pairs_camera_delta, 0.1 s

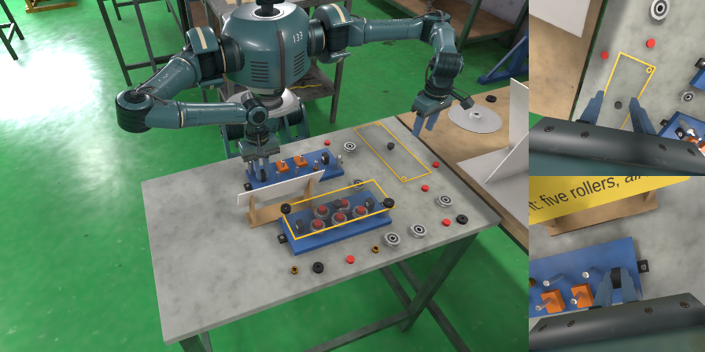R -6 -6 1053, 10 80 60, -94 27 -20, 15. L 476 -141 1037, 3 69 72, -87 38 -32, 45. Base. Camera 1656, -3 -69 -72

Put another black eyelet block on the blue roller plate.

R: position x=+0 y=+1 z=+1 rotation rx=+0.1 ry=+0.0 rz=+0.0 grip=-10 | L: position x=+2 y=+6 z=-3 | base forward=+0 left=+0 turn_left=+0.0
